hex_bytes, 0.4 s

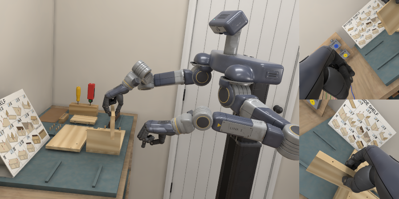R -127 403 1249, 0 100 1, -100 0 -10, 10, tips 14 33 124, 23 57 126, 6 59 125, -10 41 57, -21 40 51. L 24 422 968, -41 91 8, 89 42 -17, 0, tips 21 -44 80, 18 -48 125, 6 -44 74, -10 -40 66, -22 -39 60. Base. Camera 678, 3 25 97, 99 -10 0

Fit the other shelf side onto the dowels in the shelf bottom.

40E7ED7E47EC815460FFF8008008008008008008008008008058167F67F88157FC8057FD800800800800FFF800800800800800800800800800800800800800800800800800800
